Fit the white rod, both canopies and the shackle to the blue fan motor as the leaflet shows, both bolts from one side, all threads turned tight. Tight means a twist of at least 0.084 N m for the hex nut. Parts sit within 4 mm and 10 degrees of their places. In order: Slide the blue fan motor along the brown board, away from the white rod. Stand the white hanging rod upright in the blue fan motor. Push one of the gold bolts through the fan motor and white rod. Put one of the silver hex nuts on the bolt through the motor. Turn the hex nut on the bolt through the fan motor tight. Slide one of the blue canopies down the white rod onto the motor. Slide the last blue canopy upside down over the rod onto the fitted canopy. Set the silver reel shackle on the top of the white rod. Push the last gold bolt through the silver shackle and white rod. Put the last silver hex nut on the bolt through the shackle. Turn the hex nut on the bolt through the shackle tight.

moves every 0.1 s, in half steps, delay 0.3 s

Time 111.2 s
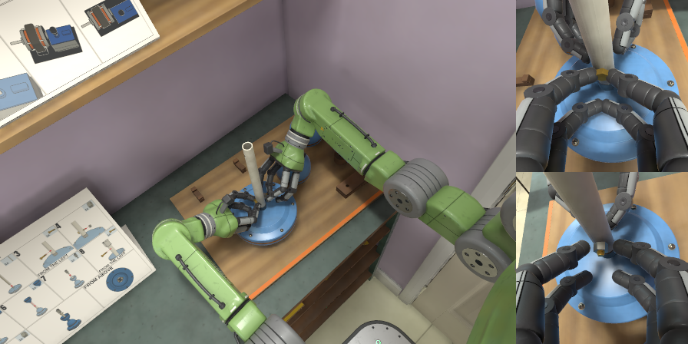C555 R481706374447568449440513579022t518481646i518519647m482519646r482481646e560666348 L469707365562556555561510421006t518511646i518489646m482496645r482505644e486680275

R502500499538500531500t500503500i500496500m500497500r500503500 L502498496466500476500i502542470
R502500499518500516500t500504501i500496501m500497501r500503501 L502500496484500490500i502541470
Rt500497501i500499502m500499502r500501502 Li502541470
R502500499i500496500m500497501r500503501 Li502541470
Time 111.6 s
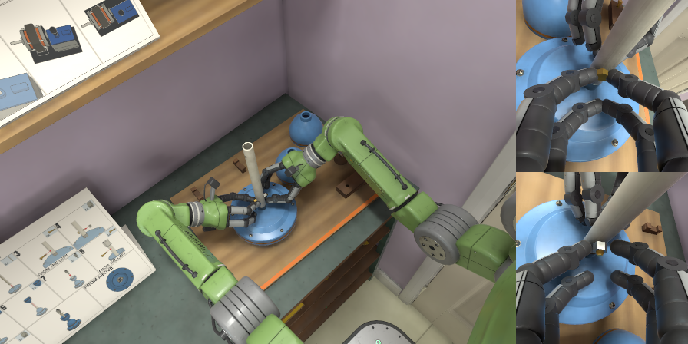C555 R481705375423561481446453570014t518484646i518514645m482514645r482485645e575682329 L470706364580551532555459428007t518511646i518489646m482496645r482505644e474665288

Ri500494500m500495500r500505500 L503500498500500500500i502541470
Rm500494500r500506500 Li502541470
Ri500500499m500494500r500506500 Li502541470
Ri500501499m500494500r500505500 Li502541470
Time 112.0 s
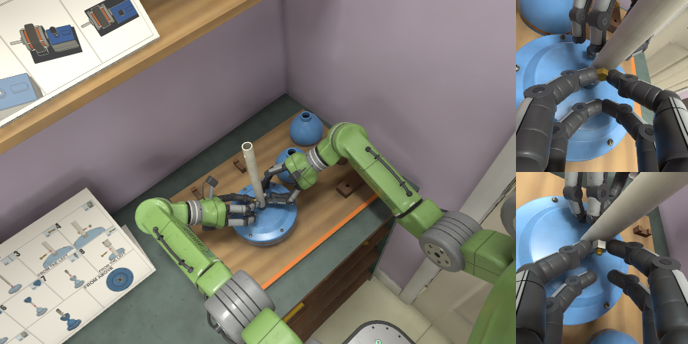C555 R481705375420558484448448568014t518482647i518512647m482513647r482487647e578684326 L470706364581550530555454430007t517511646i518489646m482496645r482505644e472662290

Rt500505499i500491497m500494497r500506497 Li502541470
Rt500517493i500474487m500479487r500522487 Li502541470
Rt500526486i500461475m500466475r500534475 Li502541470
Rt500528484i500458470m500463471r500538471 Li502541470
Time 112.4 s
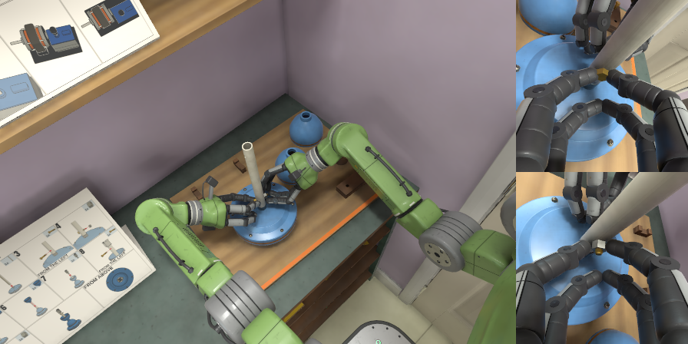C555 R481705375420558483448448568014t518482647i518512647m482507647r482493647e578684326 L470706364581550530555455430007t517511646i518489646m482496645r482505644e472662290

R503500498498500497500m500463472 L503500498501500502500i502541470
R503500498491500492500i500458469 L503502498507500505500i502541471
R502500496480500485500 L503502498514500512500i502541471
R502500496467498475500 L502500499523502520500i502541471
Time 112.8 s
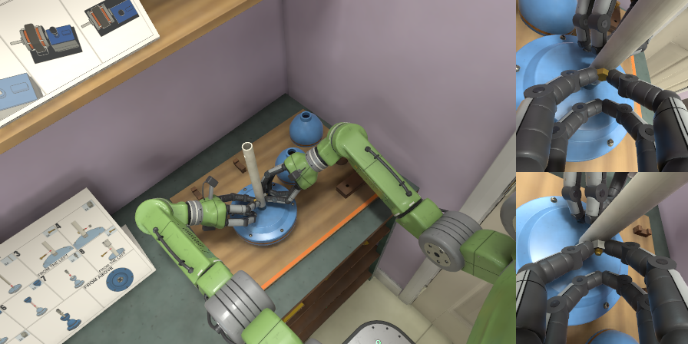C555 R481705376420558484448448568007t518486645i518509646m482504645r482495645e578684326 L470706364581550531555455430007t517511646i518489646m482496645r482505644e472662290

R503498498454498465500 L500500500534502527500i502541471
R503498498443500456500 L500500500543500532500i502541470
R502496496439500451500 L500498500546500535500i502541471
R502496496438498450500 L498498501548500536500i502541470
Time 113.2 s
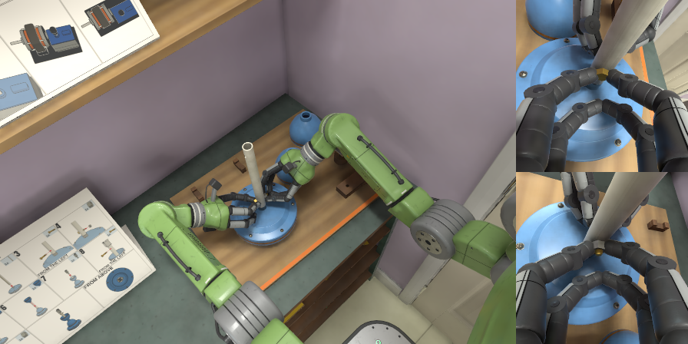C555 R481706375429565472442470576006t518486645i518509646m482504645r482495645e574680331 L470707365575554537558471424006t518511646i518489646m482496645r482505644e476666287

R502496496440498453500 L498500501548500536500i501541471
R503498495447498458500 L498500501542500533500i501541471
R503498495457500465500 L498498501534500527500i501541471
R505496493470500475500 L500498500524500517500t500471483i501541471
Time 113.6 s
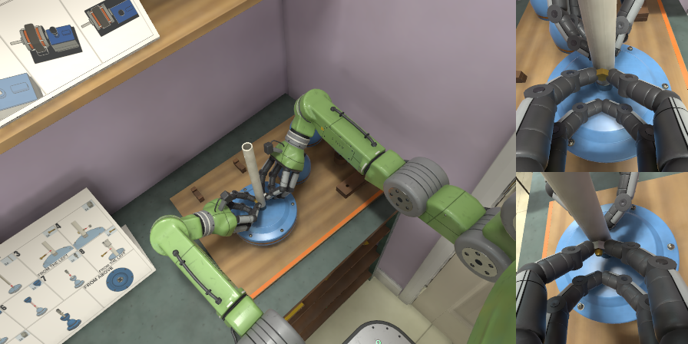C555 R482706374453565440442528576006t518486645i518509646m482504645r482495645e560665348 L469707366560556557560515422006t518511646i518489646m482496645r482505644e485677277

R505498493482498486500 L500500500516500510500i502540471
Li502541471
R504498492499498498500 Li502541471
Li502541471
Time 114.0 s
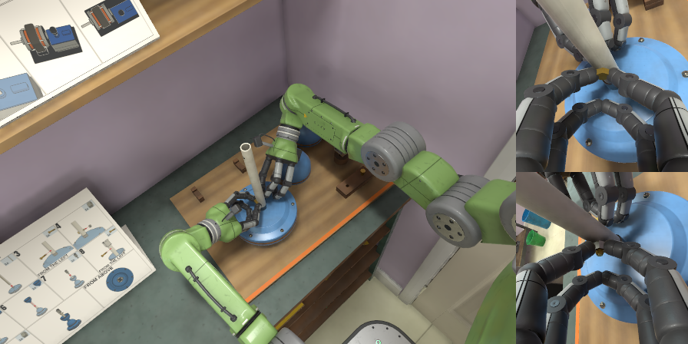C555 R482705374467554423452561563006t518487645i518509647m482504645r482495645e550652362 L468707366551552568555541427006t519511646i518489646m482496645r482505644e491684270

Rt501525486i500457468 Li502541471
Rt500516493i500471484m500476486r500524486 Li502541471
Rt500503499i500494498m500495498r500505498 Li502541471
Rt500499500i500501500m500501500r500499500 Li502541471
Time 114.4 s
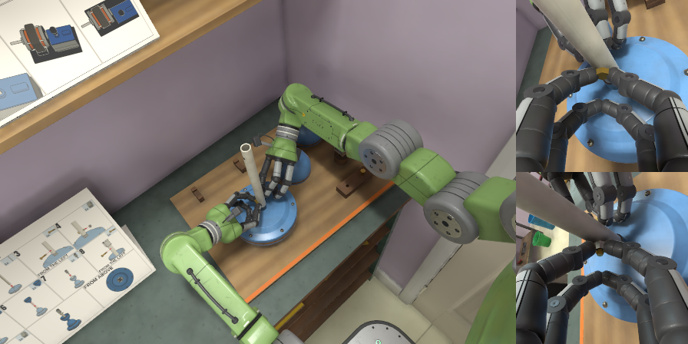C555 R482705374468553422454563562006t518487645i518509647m482504645r482495645e549652363 L468707366551551569554543428006t519511646i518489646m482496645r482505644e492684269

Rt500499500i500501500m500501500r500499500 Li502541471
Rt500498499i500500499m500501499r500499499 Li502541471
Rt500497500i500500499m500502499r500498499 Li502541471
Rt500498500i500500499 Li503541471
